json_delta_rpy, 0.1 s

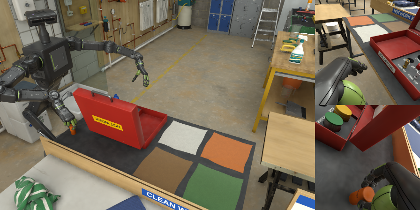R 381 -348 62, 0 1 -100, 94 -35 0, 24, tips 15 26 124, 24 64 125, 6 66 125, -10 42 56, -22 41 51. L 641 188 149, -19 -58 -79, -96 29 2, 96, tips 15 12 123, 21 -106 124, 4 -106 125, -13 -107 122, -28 -104 102. Base. Camera 1242 -1271 996, -24 79 -56, 95 30 1

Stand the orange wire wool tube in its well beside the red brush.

{"right": {"position": {"x": -0.2, "y": 0.4, "z": 2.7}, "grip": 0.09}}
